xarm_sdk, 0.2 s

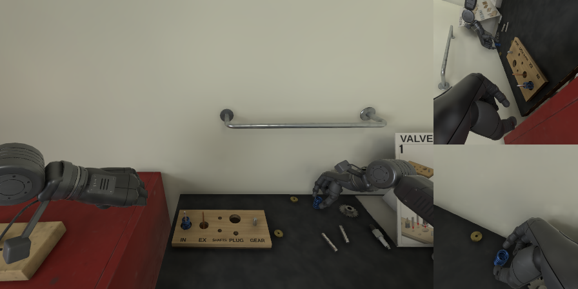R 688 -233 32, -5 33 -94, 99 15 0, 20, tips 15 23 124, 15 71 125, 6 43 74, -10 40 66, -21 39 60. L 470 263 167, 56 12 -82, -21 98 0, 9, tips 15 -30 124, 15 -64 126, 7 -44 74, -10 -40 66, -21 -39 60. Base. Head 9 20. Camera 163 14 504, 87 14 -48, 15 -99 -2
right.set_servo_cartesian([687.6, -233.3, 32.0, 179.9, -19.7, 98.7])
right.set_gripper_position(174)
right.move_thumb(14.9, 22.6, 124.2)
right.move_index(15.0, 71.3, 125.5)
right.move_middle(6.4, 43.2, 74.0)
right.move_ring(-9.7, 40.1, 65.9)
right.move_little(-21.1, 39.0, 59.6)
left.set_servo_cartesian([470.0, 262.9, 167.3, 179.8, 35.0, -168.1])
left.set_gripper_position(81)
left.move_thumb(15.2, -29.8, 124.3)
left.move_index(15.0, -64.3, 125.6)
left.move_middle(6.6, -43.5, 74.2)
left.move_ring(-9.6, -40.3, 66.3)
left.move_little(-21.2, -39.0, 59.8)
base.move(0.0, 0.0, 0.0)
head.move(8.5, 20.1)

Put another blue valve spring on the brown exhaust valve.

right.set_gripper_position(94)
right.move_thumb(14.9, 30.1, 124.2)
right.move_index(15.0, 62.8, 125.5)
right.move_middle(6.2, 43.4, 74.0)
right.move_ring(-9.8, 40.1, 65.4)
right.move_little(-21.8, 39.3, 59.0)
left.set_servo_cartesian([469.9, 262.9, 167.2, 179.9, 35.0, -168.1])
left.set_gripper_position(79)
left.move_thumb(15.2, -29.5, 124.3)
left.move_index(15.5, -64.7, 124.9)
left.move_ring(-9.6, -40.3, 66.4)
left.move_little(-20.7, -39.1, 59.9)
